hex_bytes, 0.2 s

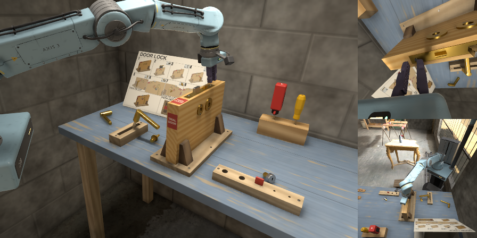R 128 235 867, 14 99 8, -65 15 -75, 16. Base. Camera 486, 2 42 91, 100 -5 0

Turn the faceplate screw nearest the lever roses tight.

7FF7FF8007F280A33AC5F800800800
